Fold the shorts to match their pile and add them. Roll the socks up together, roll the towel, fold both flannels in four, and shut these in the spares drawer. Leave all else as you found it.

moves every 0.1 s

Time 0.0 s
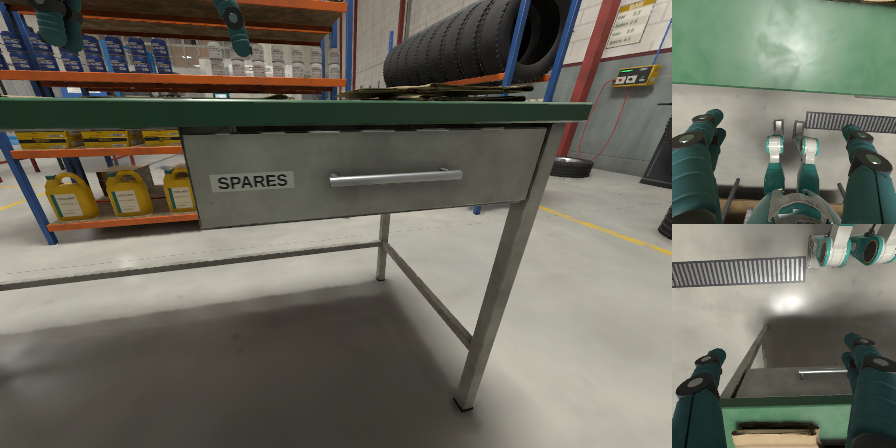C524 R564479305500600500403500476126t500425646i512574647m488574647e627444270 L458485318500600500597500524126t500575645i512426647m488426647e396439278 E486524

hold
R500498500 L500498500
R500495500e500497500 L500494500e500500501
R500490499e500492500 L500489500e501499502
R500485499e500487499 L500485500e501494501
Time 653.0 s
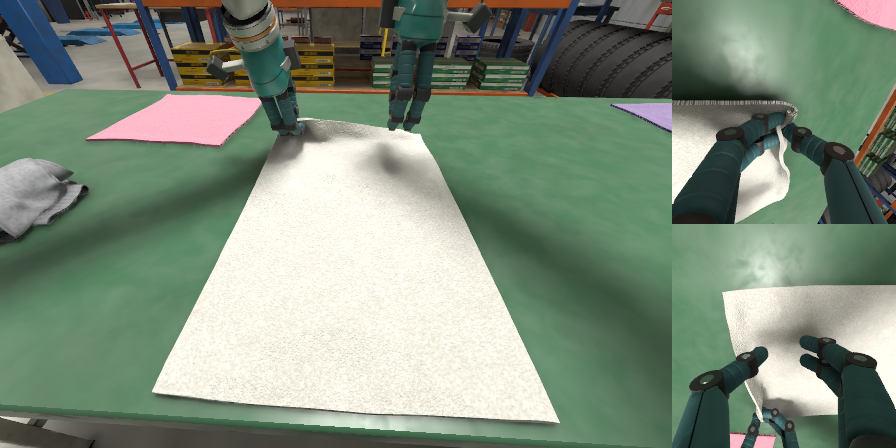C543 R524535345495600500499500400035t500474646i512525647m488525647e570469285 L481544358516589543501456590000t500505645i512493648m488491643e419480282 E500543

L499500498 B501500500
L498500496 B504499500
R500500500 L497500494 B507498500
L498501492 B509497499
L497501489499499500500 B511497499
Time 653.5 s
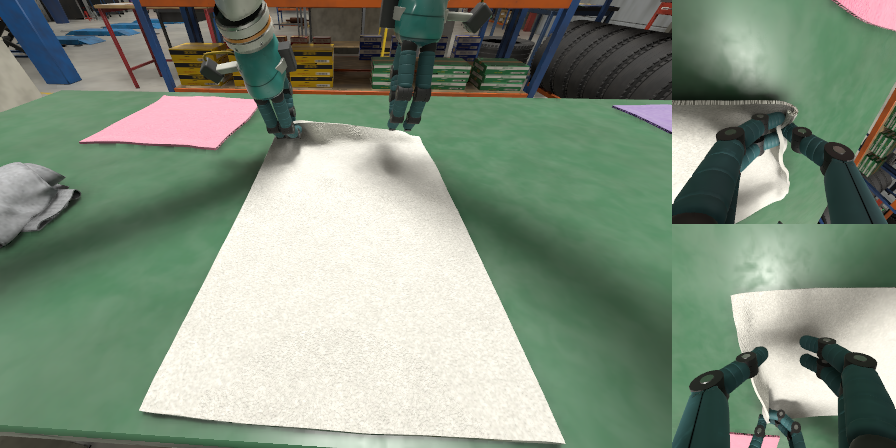C543 R524535345495600500499500400035t500474646i512525647m488525647e570468284 L480544355516589543501456590000t500505645i512493648m488491643e415480281 E500543

L496500487 B512497499
L495500487 B513496499
L494500487 B514496499
L496500486 B514496499
L496500487 B513496500
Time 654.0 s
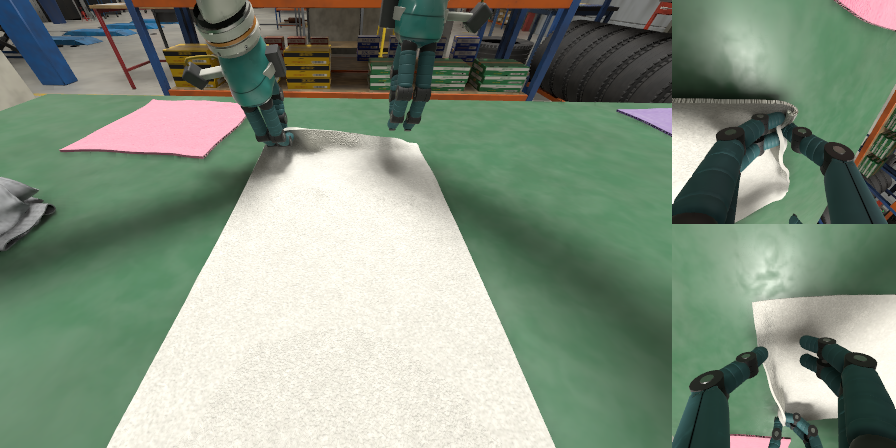C543 R524535345495600500499500400035t500474646i512525647m488525647e570468284 L477544347515589543500457590000t500505645i512493648m488491643e409479278 E500543

L496500488 B511497500
L496500490 B510497499
L497500492 B508498499
L498500495 B505499500
hold
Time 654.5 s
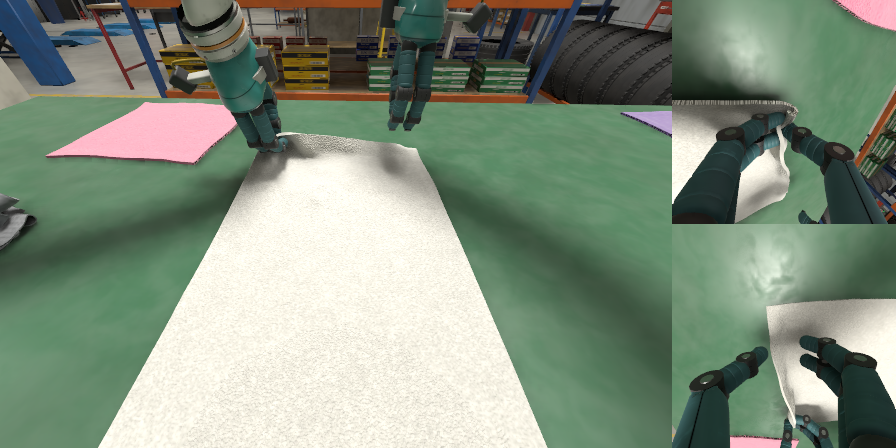C543 R524536345495600500499500400035t500474646i512525647m488525647e570468285 L476544343515589543500457590000t500505645i512493648m488491643e405479277 E500543

hold
hold
hold
hold
hold
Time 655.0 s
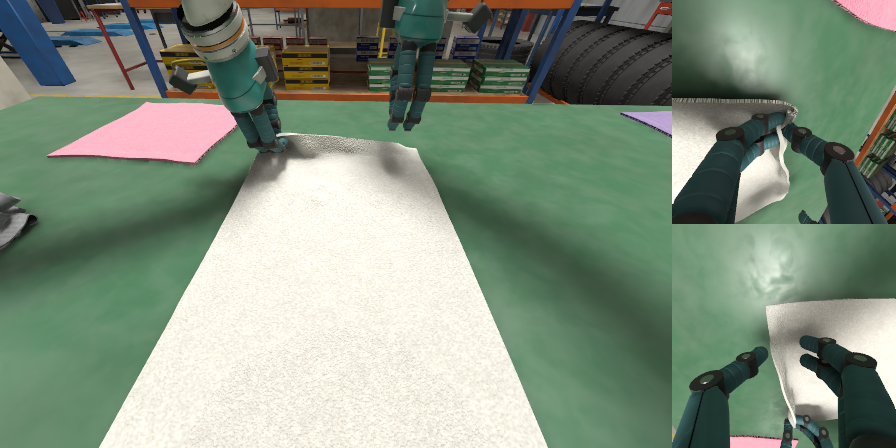C543 R524535345495600500499500400035t500474646i512525647m488525647e570468285 L476544343515589543500457590000t500505645i512493648m488491643e405479277 E500543

hold
R497502503t500504500i500496500m500496500
R493505507499500499500t500506498i500496499m500496499
R491507508t500503500i500497500m500497500
R491508508499500499500t500506498i500496499m500496499
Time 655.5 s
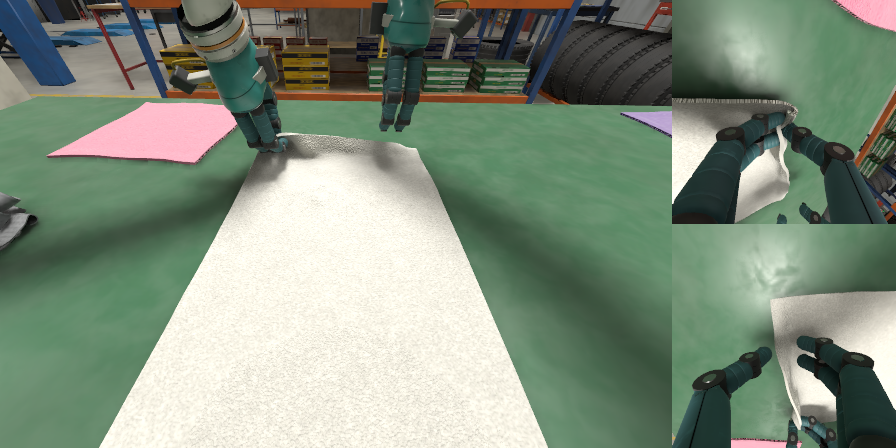C543 R522538348496600499499499400027t500478645i512522646m488522646e564470286 L476544343515589543500457590000t500505645i512493648m488491643e405479277 E500543

R493510508498500499500t500511497i500491498m500491498
R494511506t500501500i500499500m500499500
R496512504499499499500t500496502i500502501
R499512502
R499512501t500496501
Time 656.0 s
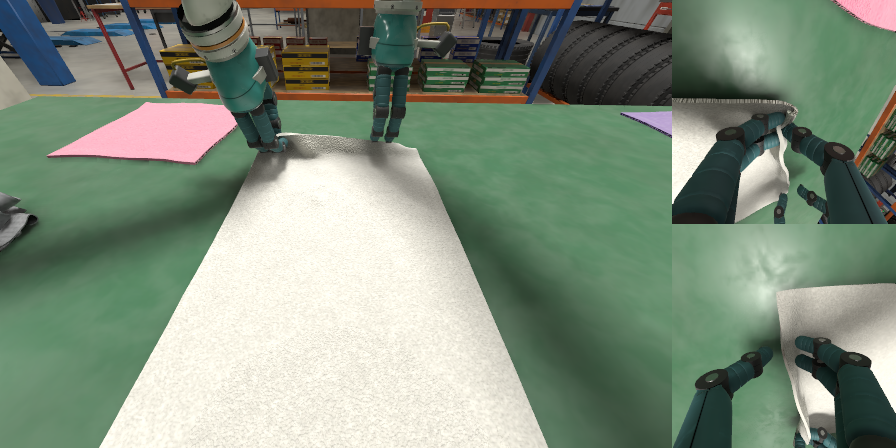C543 R519544350497600496500496400025t500479646i512520646m488520646e550474285 L476544343515589543500457590000t500505645i512493648m488491643e405479278 E500543

R500512500
R500512500
R500511500
hold
R500502500
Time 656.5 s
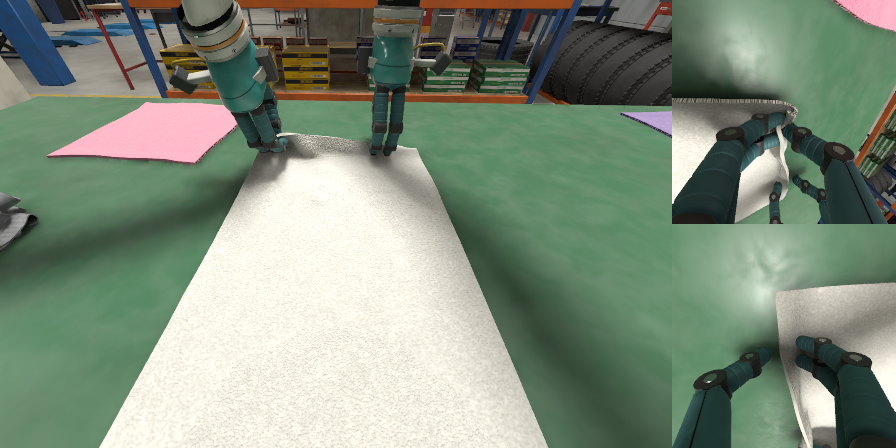C543 R519549350497600496500496400026t500478645i512521647m488520646e548477284 L476544343515589543500457590000t500505645i512493648m488491643e405479278 E500543

hold
hold
R500500499t500501500i500498500m500499500
R500500497t500505500i500495500m500496500
R500501496
R500501496t500505500i500495500m500496500
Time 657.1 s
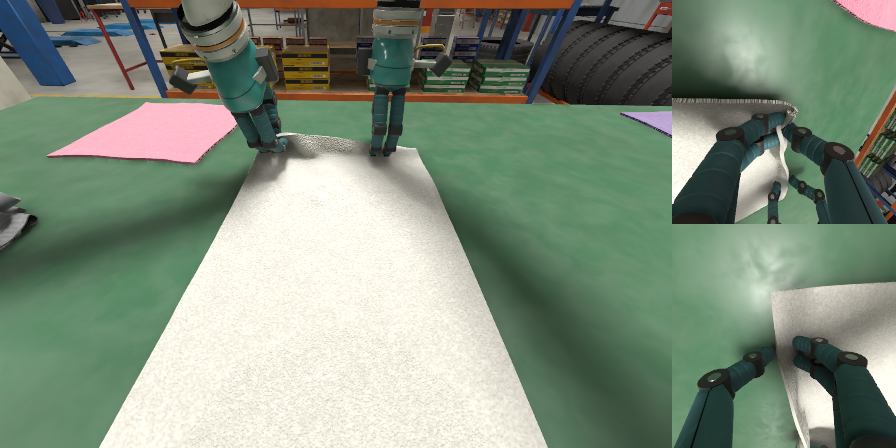C543 R519549349497600496500496400018t500482645i512517646m488517646e551477285 L476544343515589543500457590000t500505645i512493648m488491643e405479278 E500543

R500501497t500505500i500495500m500496500
R500501497t500505500i500496500m500496500
R500500496t500505500i500496500
R500501497t500505500i500496500m500496500
R500501498t500505500i500496500
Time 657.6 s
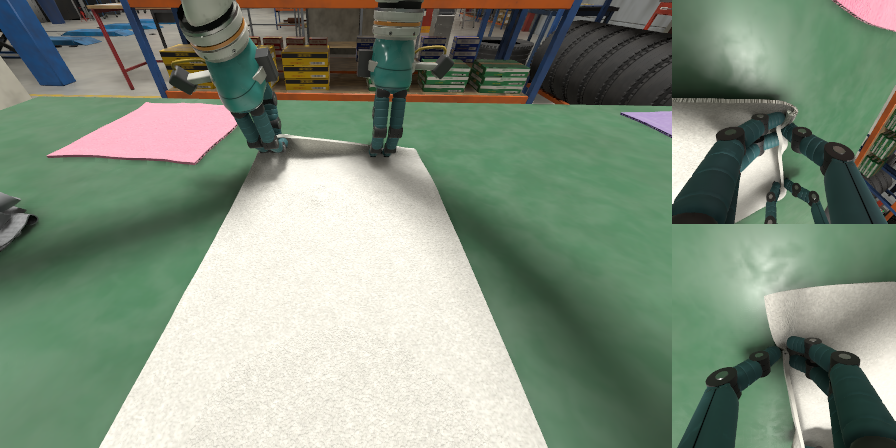C543 R519549347497600496500496400006t500488645i512511646m488512646e555477285 L476544343515589543500457590000t500505645i512493648m488491643e405479278 E500543

Rt500505500i500496500m500496500
Rt500505500i500496501m500496501
Rt500505500i500495500
Rt500506500i500495500m500496501
Rt500507499i500498499m500494499
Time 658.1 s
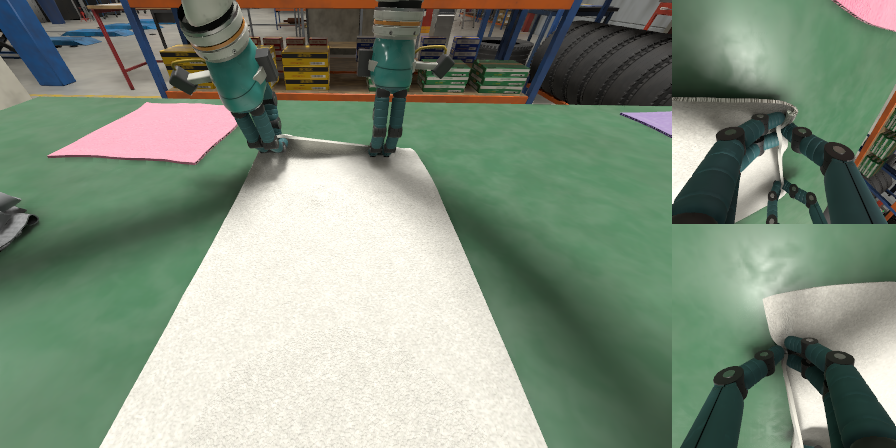C543 R519549347497600496500496400000t500492647i512509648m488509648e555477285 L476544343515589543500457590000t500505645i512493648m488491643e405479278 E500543

Rt500502499m500493499
Rm500492499
Rt500508496i500494498m500494497
Rt500518491i500488495m500489494
Rt500526486i500482492m500483490
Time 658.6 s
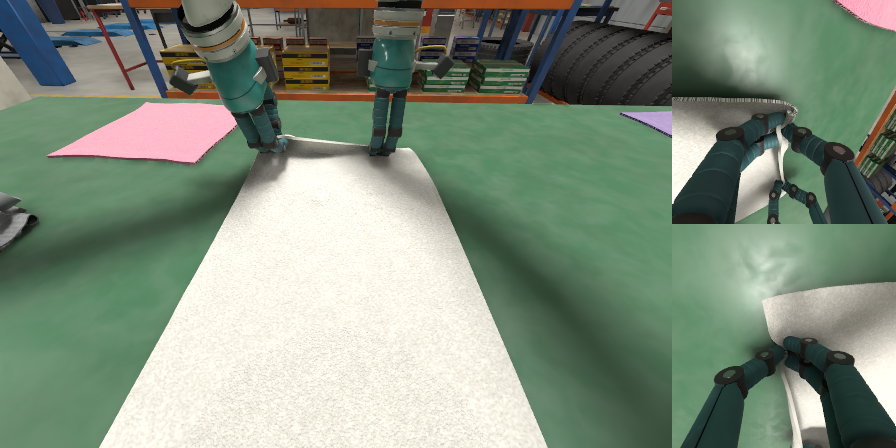C543 R519549347497600496500496400000t500493646i512507646m488507647e555477285 L476544343515589543500457590000t500505645i512493648m488491643e405479278 E500543

Rt500527485i500481491m500481490
hold
hold
R501497500503500501500 L500498500499500500500
R501492499506500502500 L500495500
R501489497507500502500 L500493500498500501500
